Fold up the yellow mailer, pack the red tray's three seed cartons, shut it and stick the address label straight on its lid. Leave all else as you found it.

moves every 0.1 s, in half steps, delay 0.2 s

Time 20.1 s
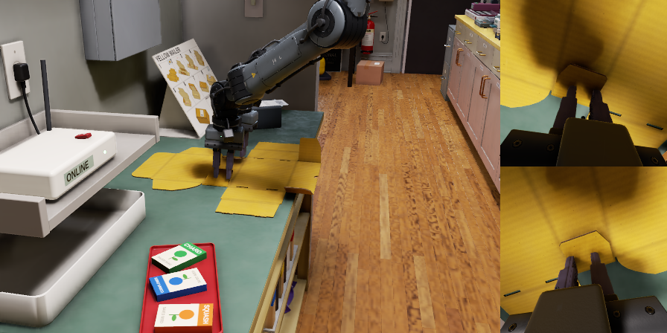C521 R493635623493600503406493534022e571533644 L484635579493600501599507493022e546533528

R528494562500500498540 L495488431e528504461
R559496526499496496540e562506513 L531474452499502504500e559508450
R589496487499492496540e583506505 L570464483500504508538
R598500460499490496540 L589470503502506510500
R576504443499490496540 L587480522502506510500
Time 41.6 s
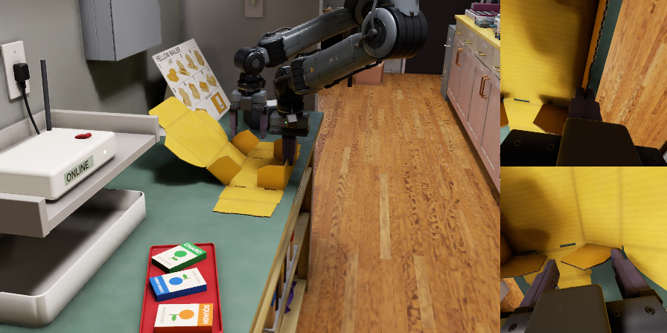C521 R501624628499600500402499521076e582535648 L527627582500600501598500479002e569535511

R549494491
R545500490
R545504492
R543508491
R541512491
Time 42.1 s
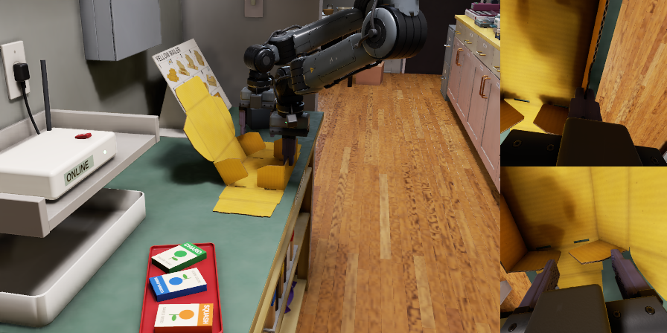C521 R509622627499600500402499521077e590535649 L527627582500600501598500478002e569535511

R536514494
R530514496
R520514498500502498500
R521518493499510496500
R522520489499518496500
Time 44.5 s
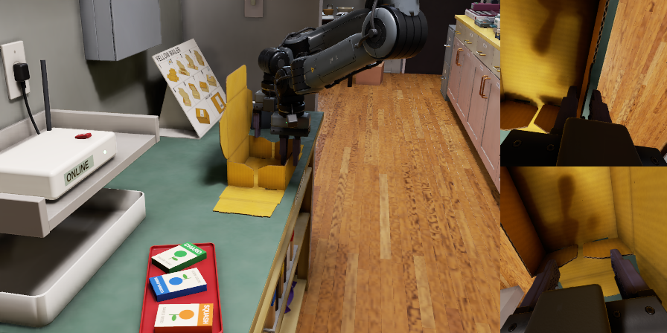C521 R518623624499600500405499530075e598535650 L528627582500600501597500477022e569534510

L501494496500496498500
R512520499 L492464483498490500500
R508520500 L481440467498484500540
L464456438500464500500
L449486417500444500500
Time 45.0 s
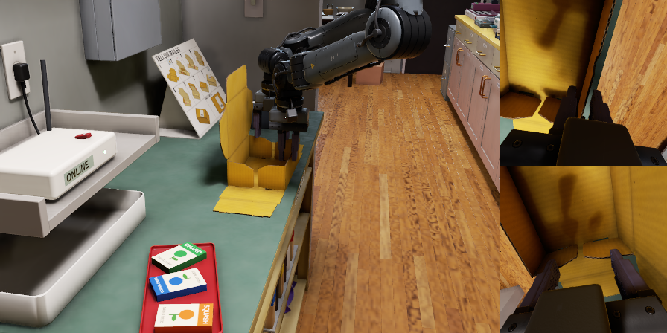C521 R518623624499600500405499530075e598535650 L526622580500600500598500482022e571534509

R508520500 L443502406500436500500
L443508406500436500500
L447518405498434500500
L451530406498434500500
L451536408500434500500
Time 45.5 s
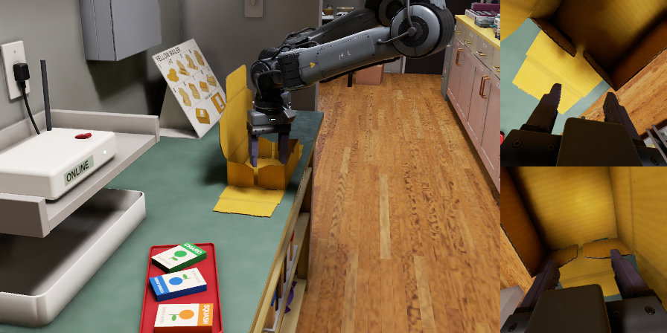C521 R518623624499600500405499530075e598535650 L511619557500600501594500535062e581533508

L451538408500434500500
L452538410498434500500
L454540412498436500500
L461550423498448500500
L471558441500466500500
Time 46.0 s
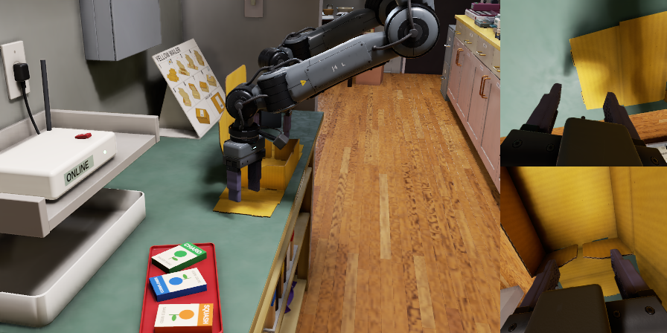C521 R517623624499600500405499530075e598535650 L497630532500600500554500584062e579534518

L483538467500482500500
hold
hold
L503500497
hold
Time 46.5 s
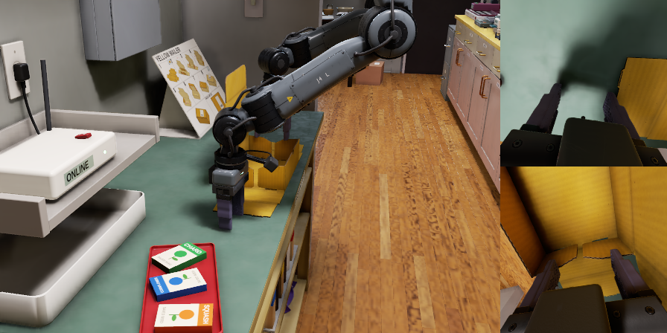C521 R517623624499600500405499530075e598535650 L492639522500600501533499594062e568535521

hold
L503500497
hold
hold
L502500498
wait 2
L504508501
L508514507
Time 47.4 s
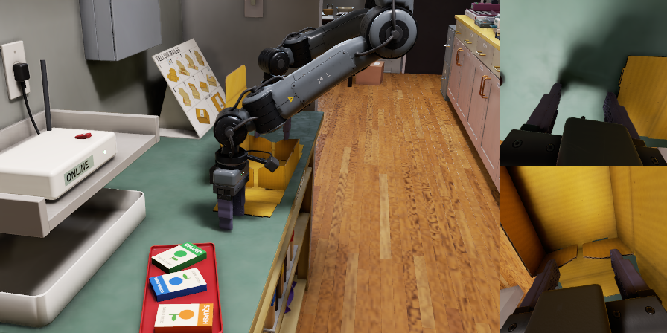C521 R517623624499600500405499530075e598535650 L492639521500600500533500594062e569535521

L507510513
L506502517500502502500
L505500515502502508500
L503498505504502518500e533498511
L503496505508500527500
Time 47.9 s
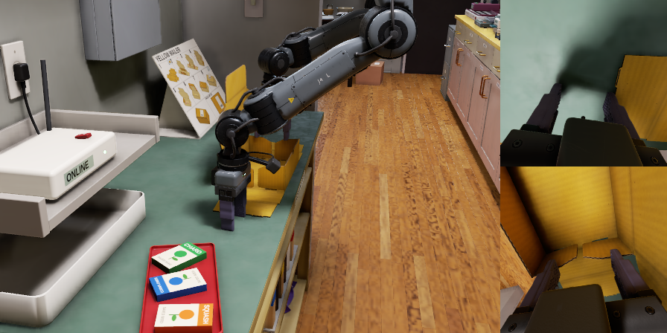C521 R517623624499600500405499530075e598535650 L493640523499600500534500594062e569535521

L505496505511496530500
L511498506511484522500
L515496505508474509500
L510490506502482489500
L504482509497496478500
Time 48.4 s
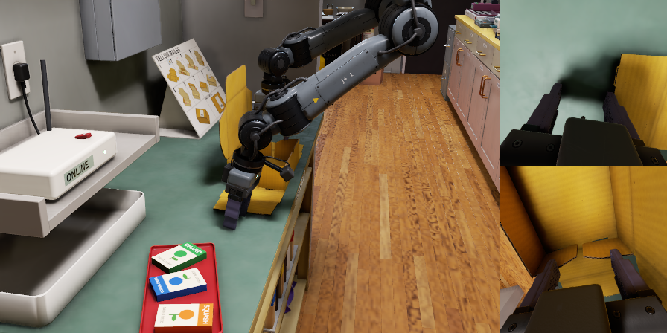C521 R517623624499600500405499530075e598535650 L494639523478598505528501596062e580534525

L501468512498502480500
L503458516497504486500
L505448522498504492500
L508440527502504498500
L510436539
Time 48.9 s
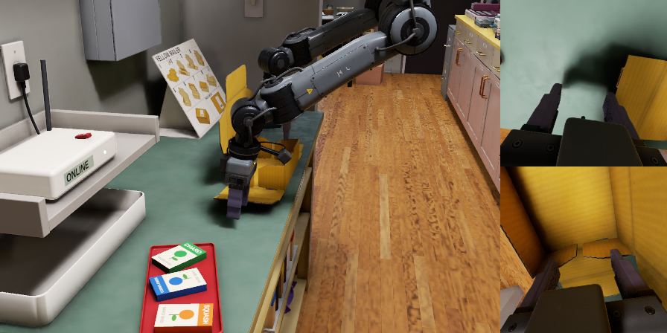C521 R517623624499600500405499530075e598535650 L495632525490600502522501598062e580534525

L514440544
L509464531
L504490511
hold
hold
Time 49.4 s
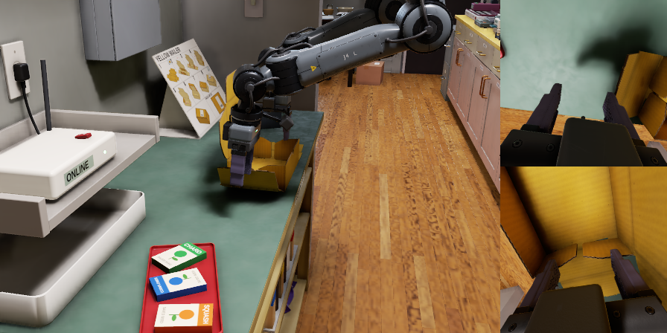C521 R517623624499600500405499530075e598535650 L497618533491600502524500597062e587533524

L506476529496502501500
L512454557492502502500
L518454574490500502500
L521462579488500503500
L522470583486500503500
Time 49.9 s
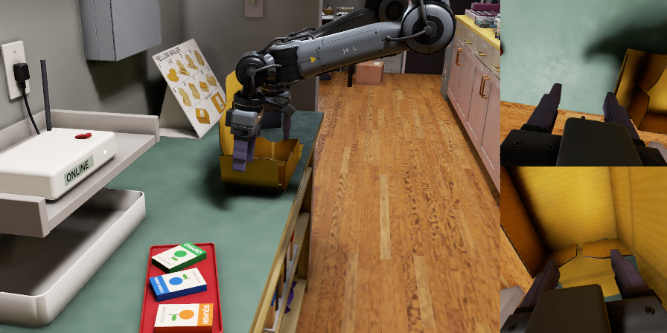C521 R517623624499600500405499530075e598535650 L498611541490599498524504597062e587532519

L524482583486500503500
L524494573486500501500
L521506561488500501500
L516518554488500503500
L515530548488500503500
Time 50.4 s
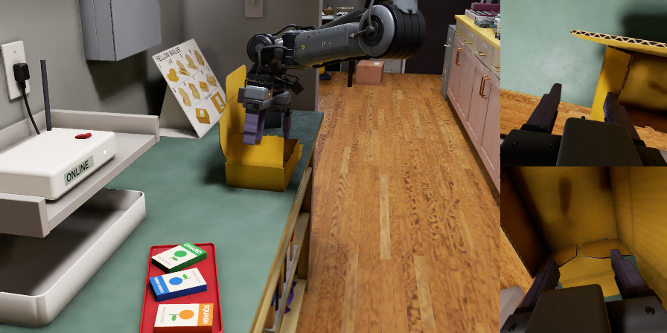C521 R517623624499600500405499530075e598535650 L504606562487598485524517596062e566533504

L512540538490500502500
L511548530494500501500
L508554517
L506556507
L502552498500500498500
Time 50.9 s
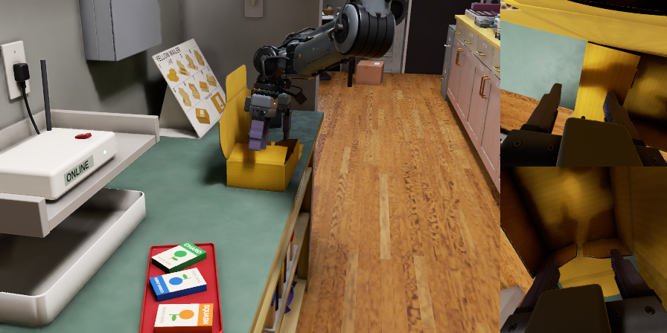C521 R517623624499600500405499530075e598535650 L506616573485596477523526594062e556534515

L500542492499500496500
L499536486501498494500
L500534482
L499534476500500498500
L496530474
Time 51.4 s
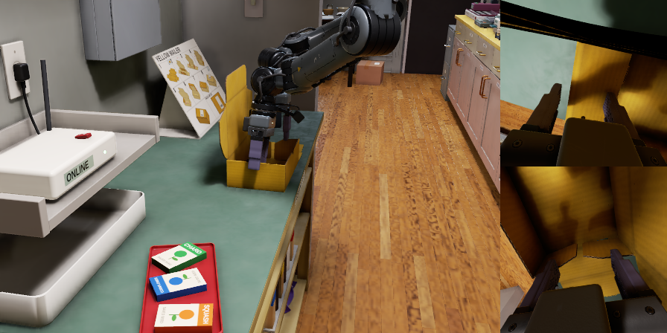C521 R517623624499600500405499530075e598535650 L506628572488597477523526594062e560535523

L498518480
hold
L501502496
L502502498498500500460
L502502498498500500460
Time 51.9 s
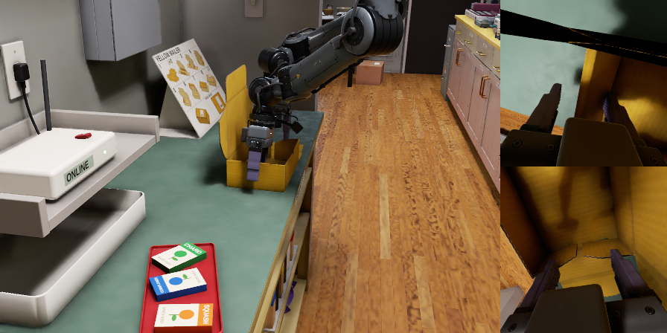C521 R517623624499600500405499530075e598535650 L505633569489597477523525594063e562535524

L501502496500500500460
hold
L501500494498500500462
R509522504
hold
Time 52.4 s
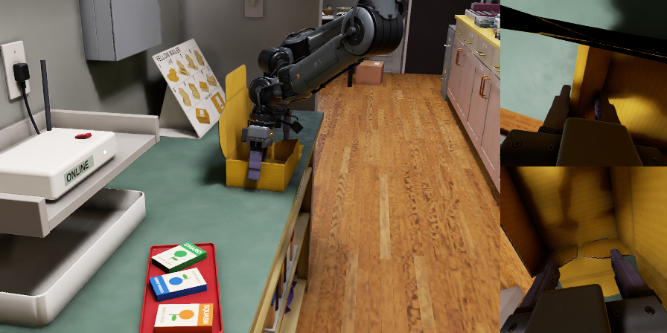C521 R517623623499600500405499530075e598535650 L505633569489597477523525594030e562535524

hold
L504502501496500501500
L504502501498500500500
L505502503498500500500
L504504501488500503500
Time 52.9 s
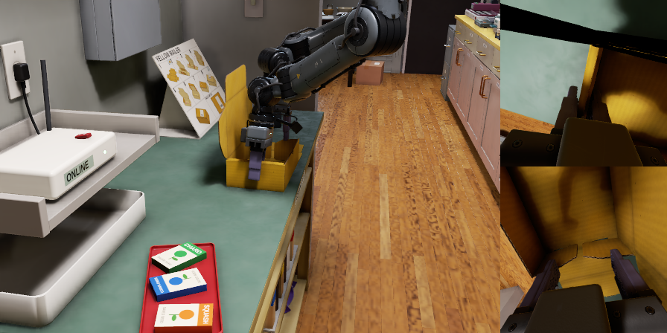C521 R517623624499600500405499530075e598535650 L505632568489597479523523595019e563535523

L504506499477502505500
L502508498471502506500
L502510498469500507500
L503508497477500505500
L504508499484502503500
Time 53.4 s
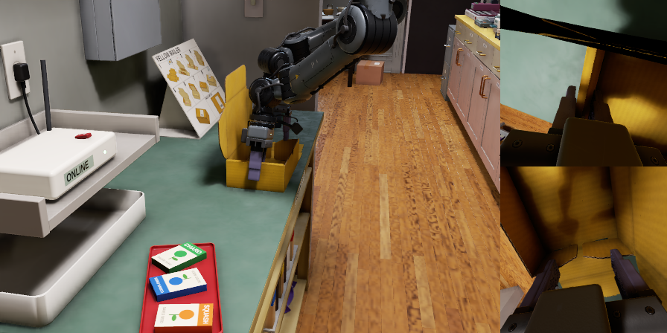C521 R517623624499600500405499530075e598535650 L505633567487594470522532592025e559535525

hold
hold
L506506501492500500510
L506504501495500497507
L507502503505500495500
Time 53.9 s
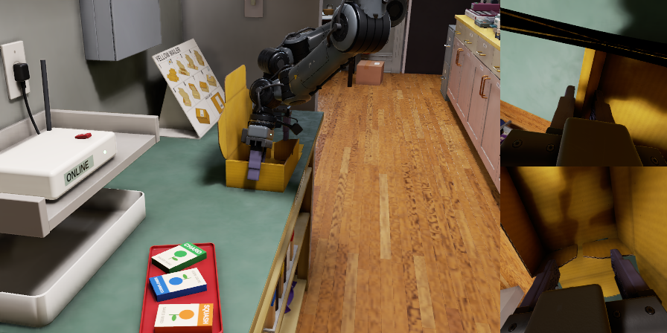C521 R517623624499600500405499530075e598535650 L505633567486593467522536591026e556534527

L507500505515500493500
L505494505523500491500
L501488504529500492500
L501478504532500489500
L503472503530500485474
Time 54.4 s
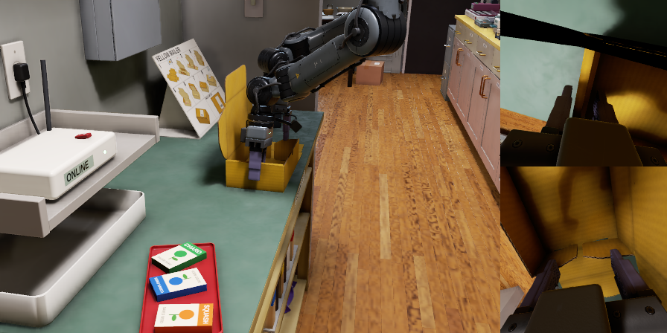C521 R517623624499600500405499530075e598535650 L505632569492598483523519595033e563535524

L502480498516500490500
L502494498505500497500
hold
R511516504500500498500
R517494515500510498500 L502500500500500500497
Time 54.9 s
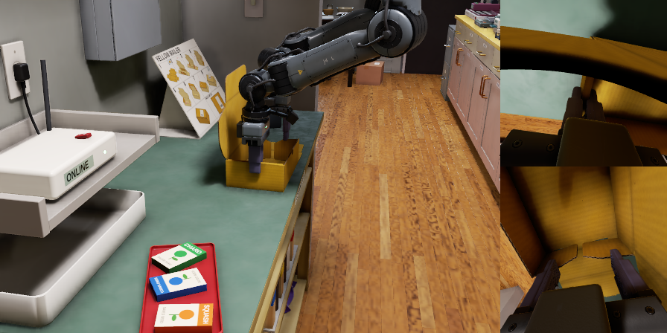C521 R517623624499600500405499530075e598535650 L505628569500600500524500597009e574535525

R523470532500522498487
R518470547500536498500
R512488557500548500500
R511504561500552500500 L499500496500496500500
R510512563500554500500 L500500492500494500500
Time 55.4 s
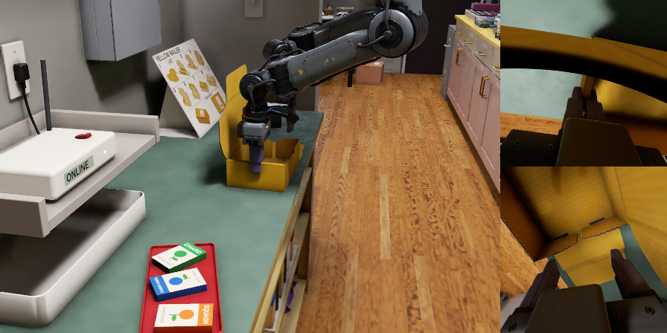C521 R521619632500600500413500549076e604534649 L506628569500600500524500597009e574535525

R509516561502554500500 L499502494500496500500
R507518562502554500500 L500502498500498500500
R507518562500554500500
R509518559500552500500 L500500500
R509520559500552500500
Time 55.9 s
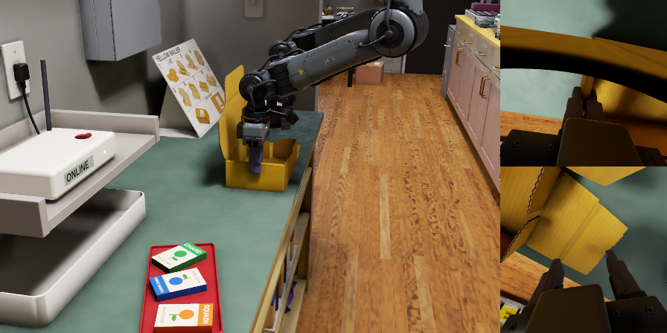C521 R524622649500600500449500586062e608534643 L506628568500600500521500598009e575535525

R505518562500554500500
R507518562502554500500
R507522560502550500500
R508540554500534500500
R503554544500516500500
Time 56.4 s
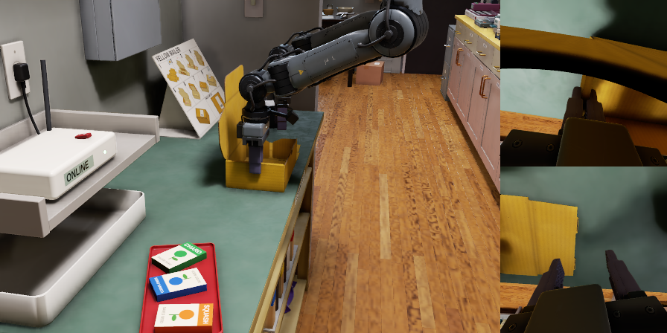C521 R526627666500600500499500600062e604534638 L506628568500600500521500598009e575535525

R504538526
R502512510
hold
hold
hold
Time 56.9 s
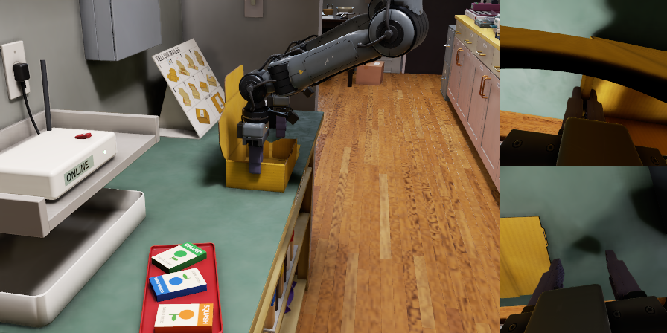C521 R527636674500600500510500599062e597535639 L506628568500600500521500598009e575535525

hold
R498500500 L500500502
R497500503 L498500502
L498500502
hold
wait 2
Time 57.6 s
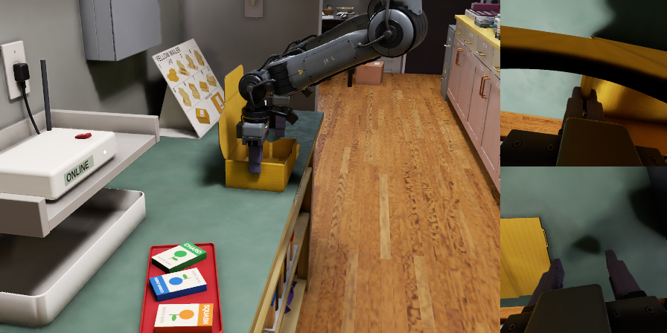C521 R527636674500600500510500599062e597535640 L505628569500600500521500598009e574535525

B500504500
B500516500
B500532500
B500545500
B500551500
B500549500
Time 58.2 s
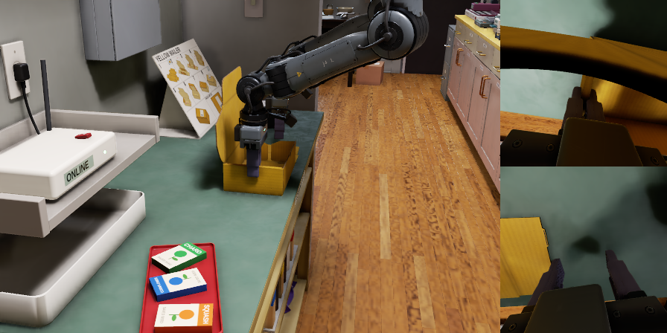C521 R525636665500600500510500599062e595535633 L504628560500600500521500598009e573535518

B500540500
B500526500
hold
hold
hold
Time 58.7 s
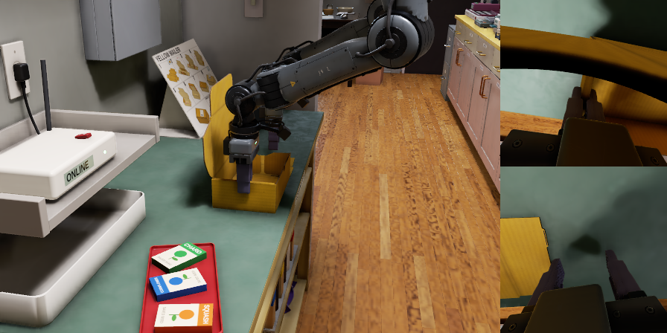C521 R520636643500600500510500599062e590535610 L499628538500600500521500598009e568535496

hold
R499502494
hold
hold
R498512498 L500502500
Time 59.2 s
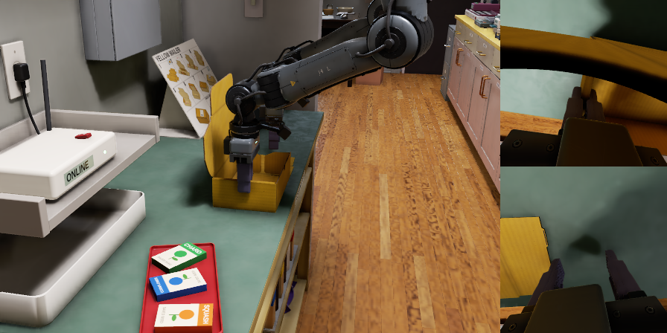C521 R520636644500600500510500599062e590535610 L499628539500600500521500598009e568535496

R497524497 L500506500
R498522492 L500508500
R498514490 L500512500
R497508484
R496502482500500502500 L502512498
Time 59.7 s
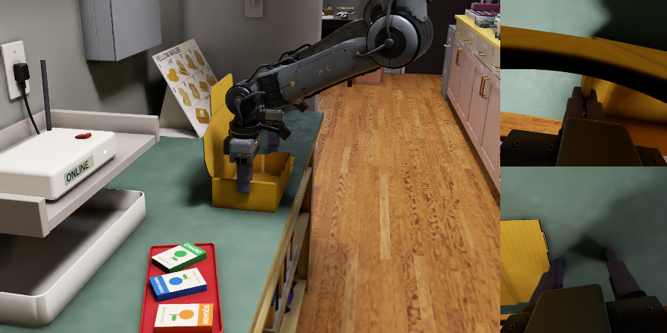C521 R520640643500600500510500599062e588535611 L499628539500600500521500598009e568535496

R497498488502500510500
R498496492504498518500
R501496494504500526500
R503494493504504530500
R509496492501516524500
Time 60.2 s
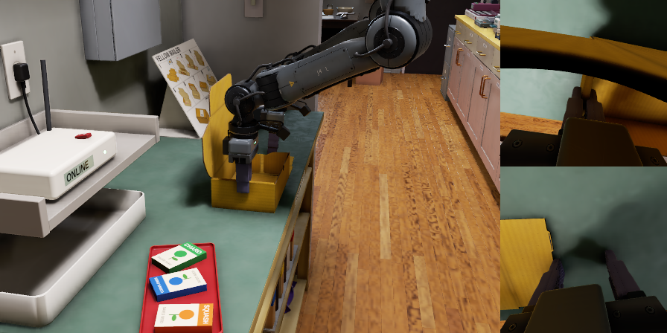C521 R519640641491600503510498599061e591535609 L498628539500600499521501598009e568535496

R510496492495526513500
R506490490492518493500
R500480490493504479500
R496468489495498478500
R497456486497496486500
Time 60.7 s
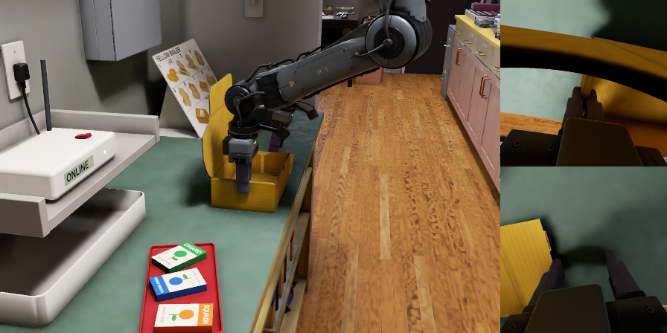C521 R521638641483598504525500597061e597534601 L498628539500600499521501598009e567535496

R495446478496494493500
R496442472
R494438462500498500500
R492436453
R488440443502500500500
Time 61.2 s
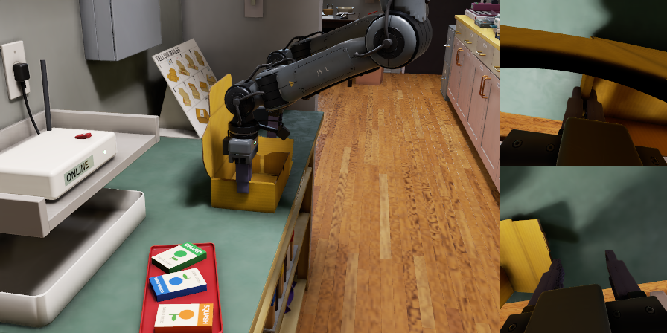C521 R519624636492600502521500598061e599533602 L498628539500600499521501598009e567535496

R489448439506500499500
R493468459
hold
hold
hold
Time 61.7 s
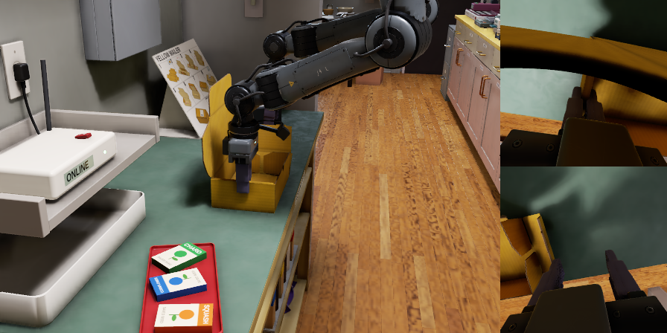C521 R517611624492600506521496598061e607532607 L498628539500600499521501598009e567535496

R492484465505500497500
R485468432511500496500
R484472417514500497500
R486482417514500497500
R490494426514500497500
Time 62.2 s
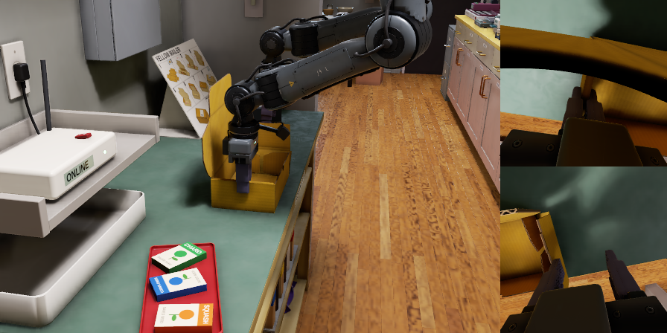C521 R514607614493599511521491597062e605533616 L498628539500600499521501598009e567535496

R491506439512500497500
R492518446511500496500
R491528451511500496500
R493540460510500498500
R495550468506500499500
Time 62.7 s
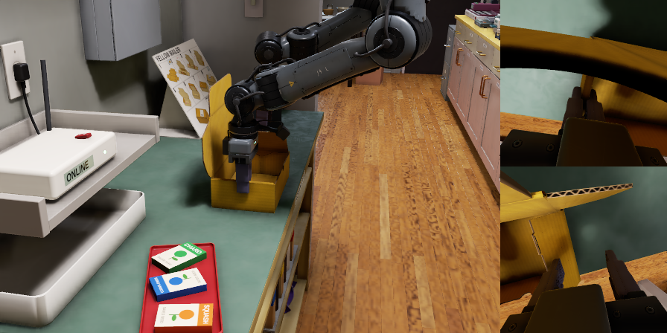C521 R511608596496597523521478595062e585534629 L498628539500600499521501598009e567535496

R498556482
R501556494
R503550503
R504542507499500496500
R505536513499500494500
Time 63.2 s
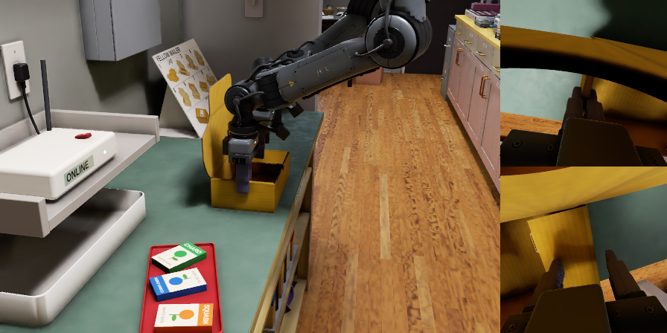C521 R509622590497596527521474594062e579535617 L498628539500600500521501598009e567535496

R506534517499500496500
R509534523500500498500
R509530525
R506518519
hold
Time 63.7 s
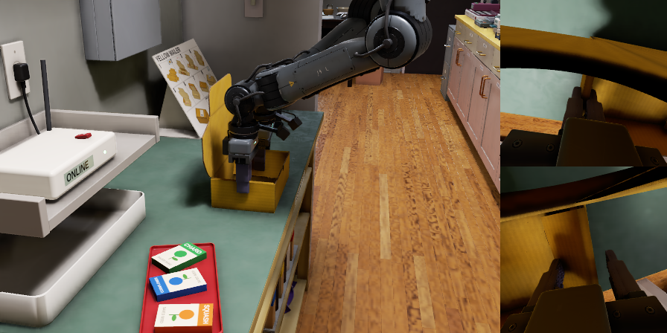C521 R510631594500597526520474595062e580535612 L498628539500600500521500598009e568535496

hold
R500500502500500500460
R500500502500500500460
R502500502502500500460
hold
R501500504500500500460
R502500508500500500472
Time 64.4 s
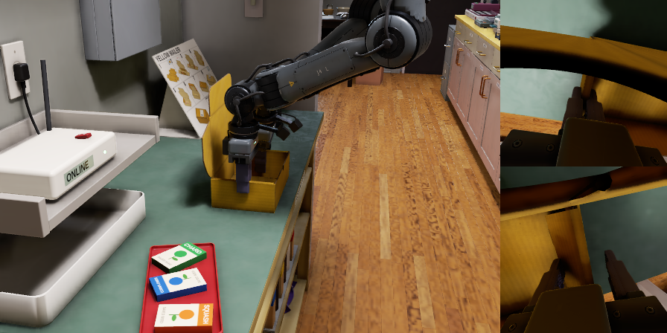C521 R511633595500597526520474595053e580535612 L498628539500600500521500598009e568535496

hold
R502502498502500500500
hold
hold
hold
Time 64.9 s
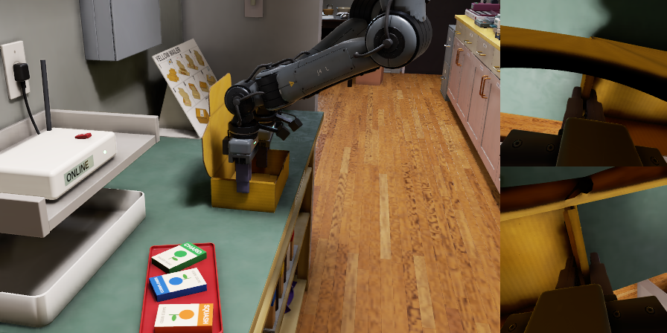C521 R511632596500597525520476595020e581535612 L498628540500600500521500598009e568535496

R503502497502500500500
R502502498502500500500
R503504497512500497500
R504508499523500495500
R504510501529500494500
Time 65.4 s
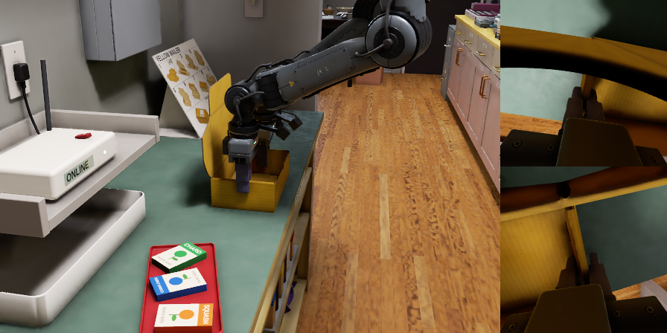C521 R511632596499598522521479595019e583535612 L498628540500600500521500598009e568535496

R503510503531500493500
R503510503523500495500
R504510501
hold
hold
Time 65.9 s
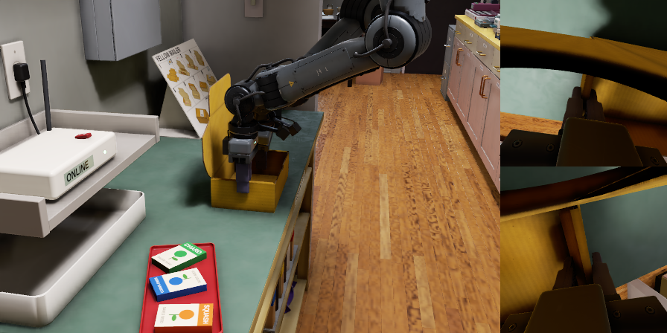C521 R510633596502593536520464591026e574534611 L498628539500600499520501598009e567535496

R500508500507500496510 L502508500500500500524
R496506499503498495507 L498506500
R495504497493498497500 L498502500502500500500
R501500496484500499500 L500498502
R505498495478500501500 L505492503
R501492494474500504500 L500484500
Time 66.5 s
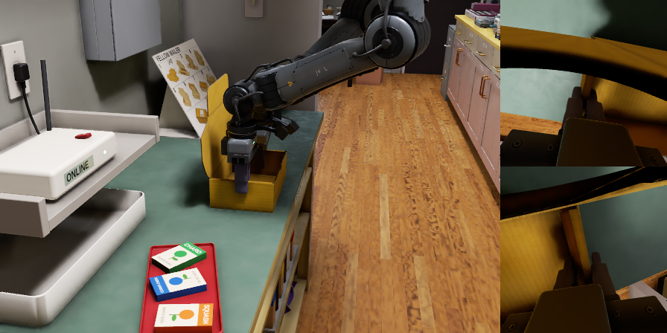C521 R509633596501595531519469593024e576535611 L497628539500600500519500598009e567535496

R496470493473500508500 L498464498499500506500
R499450496475500509500 L499448496502500510500
R502442502483500506500 L500470480501500506500
R501448504488500503500 L493498467
R500474520 L493514475
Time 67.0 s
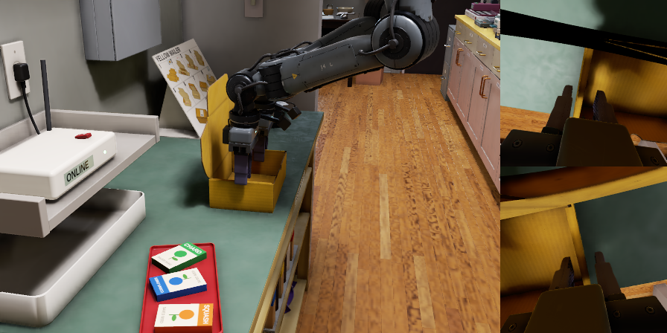C521 R509626594496600506519495598033e591535609 L498620539496600501520500598033e571535492

R505500532 L498518492
R506516525 L500520502
R502520508
R500518500 L502496498
L503478493498504502500
